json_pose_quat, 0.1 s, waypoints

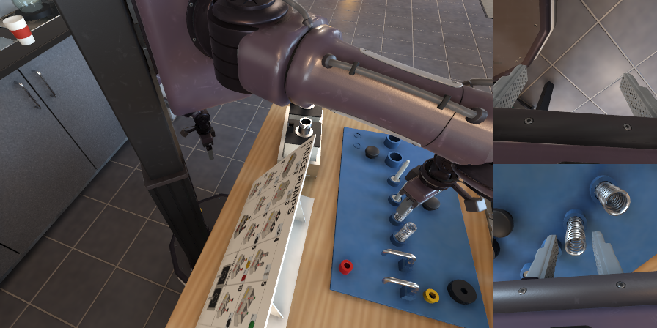R 445 -363 869, 0 0 -100, -99 -12 0, 40. L 60 330 544, 0 0 -100, 0 100 0, 110. Base. Camera -48 -532 1478, 20 59 -78, 93 -36 -3
{"right": {"position": [0.445, -0.363, 0.869], "rotation": [0.001, -0.749, 0.662, 0.001], "gripper": 0.040}, "left": {"position": [0.060, 0.330, 0.544], "rotation": [0.001, 0.000, -1.000, 0.000], "gripper": 0.110}, "base": [0.000, 0.000, 0.000]}

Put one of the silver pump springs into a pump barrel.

{"right": {"rotation": [-0.001, -0.752, 0.659, 0.000], "gripper": 0.020}, "left": {"rotation": [0.000, 0.000, -1.000, 0.000]}}
